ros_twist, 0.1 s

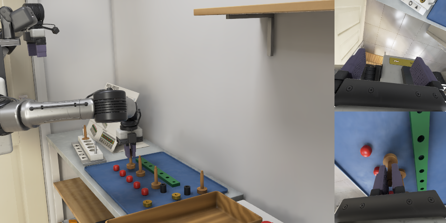R 498 -270 78, 0 0 -100, 96 -27 0, 11. L 309 140 469, 0 0 -100, 0 -100 0, 94. Base. Camera -292 -1592 596, 58 78 -22, 80 -60 -3

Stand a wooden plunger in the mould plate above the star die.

right_twist: {linear: {x: -0.006, y: 0.185, z: 0.075}, angular: {x: 0.00, y: 0.00, z: 0.00}}
right_gripper: {position: 0.000}
left_twist: {linear: {x: 0.000, y: 0.000, z: 0.000}, angular: {x: 0.00, y: 0.00, z: 0.00}}
left_gripper: {position: 0.094}
cmd_vel: {linear: {x: 0.000, y: 0.000}, angular: {z: 0.00}}
